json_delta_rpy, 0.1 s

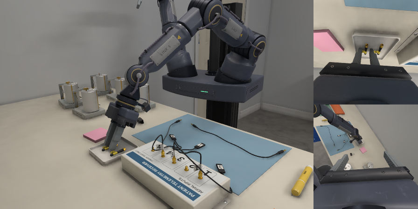R 388 -205 471, 68 43 -59, 71 -58 40, 110. L 712 32 18, 49 -10 -87, 20 98 0, 22. Camera 1085 553 346, -72 -62 -32, -65 76 -4

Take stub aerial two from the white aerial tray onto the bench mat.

{"left": {"grip": 0.02}}
